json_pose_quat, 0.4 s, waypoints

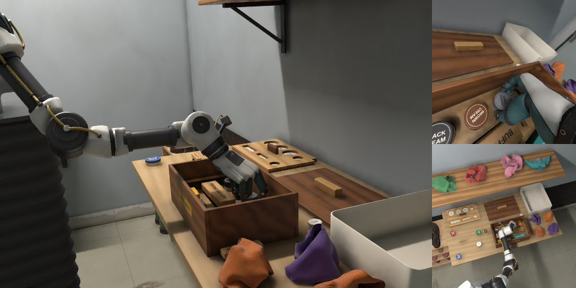R 509 -577 45, 19 9 -98, 44 -90 0, 40, tips 15 18 125, 24 73 126, 6 73 125, -10 43 56, -22 41 51. Base. Camera -71 -1401 476, 49 83 -27, 85 -52 -6
{"arm": {"position": [0.509, -0.577, 0.045], "rotation": [0.022, -0.969, -0.223, -0.105], "gripper": 0.040, "thumb": [0.015, 0.018, 0.125], "index": [0.024, 0.073, 0.126], "middle": [0.006, 0.073, 0.125], "ring": [-0.010, 0.043, 0.056], "little": [-0.022, 0.041, 0.051]}, "base": [0.000, 0.000, 0.000]}

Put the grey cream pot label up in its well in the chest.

{"arm": {"rotation": [0.028, -0.969, -0.222, -0.102], "gripper": 0.051, "thumb": [0.015, 0.014, 0.124], "index": [0.024, 0.080, 0.126], "middle": [0.006, 0.079, 0.125], "ring": [-0.010, 0.041, 0.062], "little": [-0.022, 0.040, 0.056]}}
